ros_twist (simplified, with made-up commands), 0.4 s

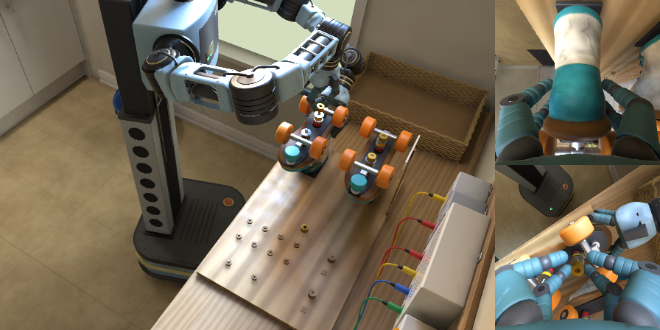R 439 -77 277, -5 7 -100, 77 63 1, 22, tips 19 -19 109, 19 19 109, -19 17 133, -19 -16 133. L 466 -51 155, -28 -77 -57, 94 -34 0, 66, tips 19 41 131, 19 -41 131, -19 -42 131, -19 42 131. Base. Camera 418 -1084 1118, -11 65 -75, 98 19 2

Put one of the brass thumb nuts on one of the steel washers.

right_twist: {linear: {x: 0.001, y: -0.001, z: -0.012}, angular: {x: 0.00, y: 0.00, z: 0.00}}
right_gripper: {position: 0.022}
right_thumb: {thumb_x: 0.000, thumb_y: 0.000, thumb_z: 0.000}
right_index: {index_x: 0.000, index_y: 0.000, index_z: 0.000}
right_middle: {middle_x: 0.000, middle_y: 0.000, middle_z: 0.000}
right_ring: {ring_x: 0.000, ring_y: 0.000, ring_z: 0.000}
left_twist: {linear: {x: 0.000, y: 0.000, z: 0.000}, angular: {x: 0.00, y: 0.00, z: 0.00}}
left_gripper: {position: 0.052}
left_thumb: {thumb_x: 0.000, thumb_y: 0.000, thumb_z: 0.000}
left_index: {index_x: 0.000, index_y: 0.000, index_z: 0.000}
left_middle: {middle_x: 0.000, middle_y: 0.000, middle_z: 0.000}
left_ring: {ring_x: 0.000, ring_y: 0.000, ring_z: 0.000}
cmd_vel: {linear: {x: 0.000, y: 0.000}, angular: {z: 0.000}}
